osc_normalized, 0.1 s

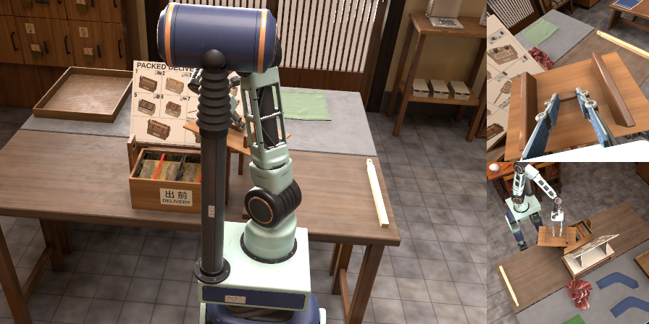R 490 129 1111, 52 -32 -79, -52 -86 0, 39. Base. Camera -884 44 1931, 82 3 -58, 7 -100 5

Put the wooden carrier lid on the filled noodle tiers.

[-0.012, 0.151, 0.003, -0.002, 0.001, 0.110, 0.57, 0.000, 0.000, 0.000]
